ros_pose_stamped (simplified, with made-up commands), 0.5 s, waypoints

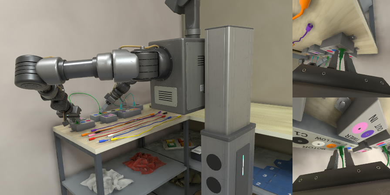R 715 81 61, 44 56 -70, -79 61 0, 19. L 623 294 61, 50 -55 -67, 74 67 0, 19. Base. Camera -517 761 380, 74 -64 -18, -66 -75 -5
right_pose: {position: {x: 0.7150, y: 0.0809, z: 0.0608}, orientation: {x: -0.406, y: 0.829, z: 0.167, w: 0.346}}
right_gripper: {position: 0.0194}
left_pose: {position: {x: 0.6232, y: 0.2940, z: 0.0609}, orientation: {x: 0.372, y: 0.835, z: -0.163, w: 0.371}}
left_gripper: {position: 0.0194}
base: {forward: 0.0000, left: 0.0000, turn_left: 0.000}

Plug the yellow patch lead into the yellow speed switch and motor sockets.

right_pose: {position: {x: 0.6332, y: 0.0303, z: 0.1535}, orientation: {x: -0.458, y: 0.828, z: 0.157, w: 0.283}}
left_pose: {position: {x: 0.5624, y: 0.3272, z: 0.1528}, orientation: {x: 0.435, y: 0.831, z: -0.159, w: 0.308}}
base: {forward: 0.0001, left: 0.0000, turn_left: 0.000}
